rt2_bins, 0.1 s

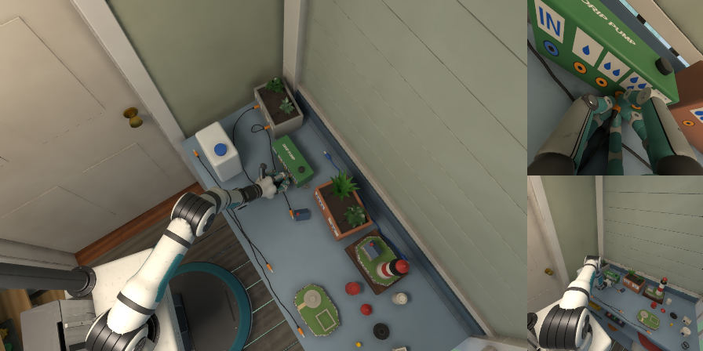R 656 403 28, 84 22 -49, 9 -96 -27, 8, tips 0 -12 146, 17 -5 142, 7 10 146, -6 9 144, -10 -4 144. Base. Camera 473 -34 1474, 7 32 -95, 95 -32 -4

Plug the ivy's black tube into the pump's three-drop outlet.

0 128 128 128 123 127 129 242 128 128 128 128 128 128 128 128 128 128 128 128 128 128 128 128 128 128
